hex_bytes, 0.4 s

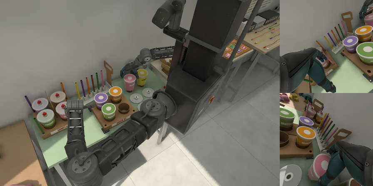R -17 1001 1062, 0 100 -1, -100 0 3, 96, tips 15 -12 123, 21 104 125, 3 106 126, -13 107 122. L -296 928 657, 0 100 0, 48 0 -88, 89, tips 14 5 124, 24 -98 126, 6 -99 125, -10 -40 66. Base. Camera 1151, 4 74 67, 100 -6 0

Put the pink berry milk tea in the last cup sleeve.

7FC8028DA800800800000800800800800800800800800800800800800800800800800800800135800800800800800800800800800800800800800800800
